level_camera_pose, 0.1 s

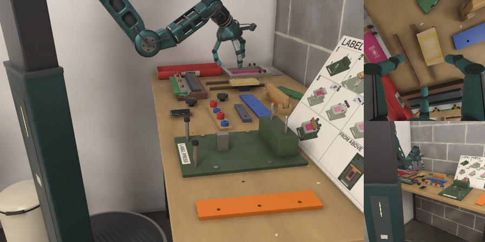R 194 293 1291, 19 98 10, -70 21 -68, 99, tips 0 -58 152, 50 29 153, -50 29 153. Base. Camera 412, -1 39 92, 100 4 0
R549573573519598510430521432099t500500500i500500500m500500500 B500500500

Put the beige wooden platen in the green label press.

R557579572508600504421509439099i500500499m500500499
